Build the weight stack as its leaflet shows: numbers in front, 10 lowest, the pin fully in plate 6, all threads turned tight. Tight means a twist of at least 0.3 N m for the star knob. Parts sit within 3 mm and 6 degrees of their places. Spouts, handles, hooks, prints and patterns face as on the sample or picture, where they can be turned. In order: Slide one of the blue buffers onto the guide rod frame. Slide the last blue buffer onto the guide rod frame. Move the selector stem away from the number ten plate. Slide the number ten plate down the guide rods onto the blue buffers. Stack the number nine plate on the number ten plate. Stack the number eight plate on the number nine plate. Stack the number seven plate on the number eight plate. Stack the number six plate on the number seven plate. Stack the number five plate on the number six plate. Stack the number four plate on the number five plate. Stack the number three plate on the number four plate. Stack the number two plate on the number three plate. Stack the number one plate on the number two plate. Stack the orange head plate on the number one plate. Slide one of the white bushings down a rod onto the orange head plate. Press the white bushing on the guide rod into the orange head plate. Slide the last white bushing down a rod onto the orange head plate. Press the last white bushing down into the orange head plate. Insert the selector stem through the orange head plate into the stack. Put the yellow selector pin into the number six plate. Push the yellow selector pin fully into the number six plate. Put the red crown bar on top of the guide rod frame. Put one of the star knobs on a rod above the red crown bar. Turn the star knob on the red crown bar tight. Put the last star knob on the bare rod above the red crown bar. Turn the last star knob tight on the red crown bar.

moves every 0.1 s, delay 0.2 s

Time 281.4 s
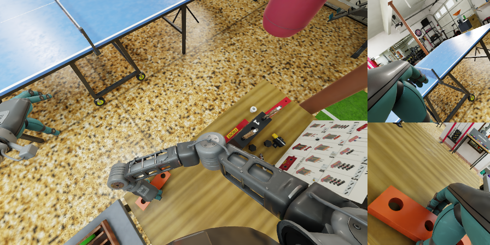C568 R463682240500600500579500438050t515515624i524580625m506580625r490541564e524614272 L396594298491592538523539411096t515512623i521394624m504394625r487393622e370583177 E485568

Rt504543485i498476495r500500497
Rr500501497
hold
R500492500r500501497e502502500
R501480501e504501503
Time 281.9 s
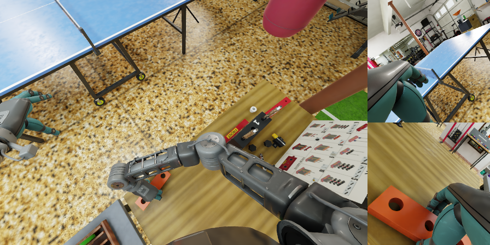C568 R463682240500600500579500438049t515515624i523580625m506580625r490541559e524614272 L396594298491592538523539411096t515512623i521394624m504394625r487393622e370583177 E485568

R505464503e508496511
R511451507r500501499e513490520
R521444513e521487527
R531448518e527482533
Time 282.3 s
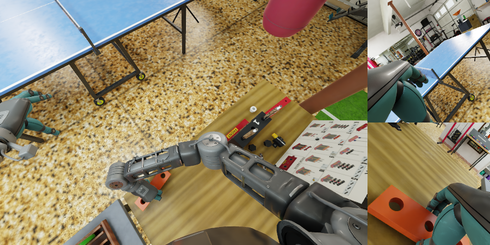C568 R463678240500600500579500438050t515515624i523580625m506580625r490542557e526614274 L396594297491592538523539411096t515512623i521394624m504394625r487393622e369583177 E485568

R537454521e531473538
R539458522e532464539
R539459522e532456537
R539460522e533447535
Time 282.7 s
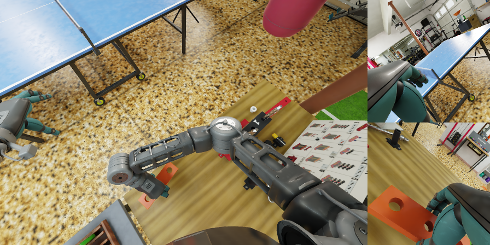C568 R475657246499600500579501438050t515515624i523579625m506580625r490543556e537607287 L396594297491592538523539411096t515512623i521394624m504394625r487393622e370583177 E485568

R539460522e534440531
R540460522e536441524
R539460522e539445517
R539461522e542458510
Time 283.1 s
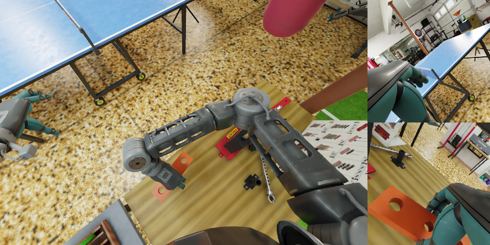C568 R491641255499600500579501438050t515515624i523579625m506580625r490543556e551587301 L396594297491592538523539411096t515512623i521394624m504394625r487393622e370583177 E485568

R539460522e545466505
R540460523e546461501 Le500500501
R540459523e546458496
R539459523e545456491
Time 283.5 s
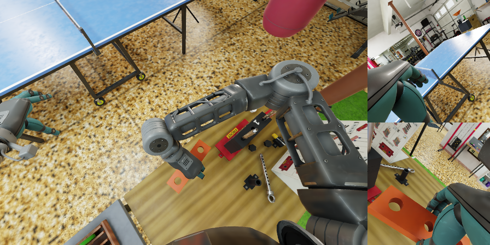C568 R507627263499600500579501438050t515515624i523579625m506580625r490543556e568569306 L396594298491592538523539411096t515512623i521394624m504394625r487393622e370583177 E485568

R539459522e547463487
R539459522e546462482
R541462523e546464477
R543465525500502499500e547467472
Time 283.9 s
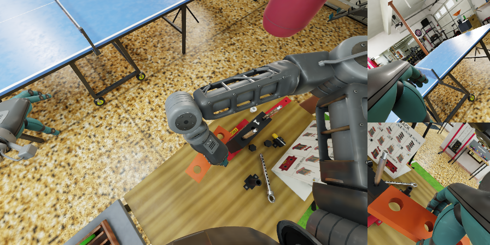C568 R522613271499600500579501438050t515515624i523579625m506580625r490543556e587553302 L396594298491592538523539411096t515512623i521394624m504394625r487393622e370583177 E485568

R545470526500503499500e547475469
R547476526500505500500e546487468
R549482527500506500500e545495467
R551488528500507499500e539494466
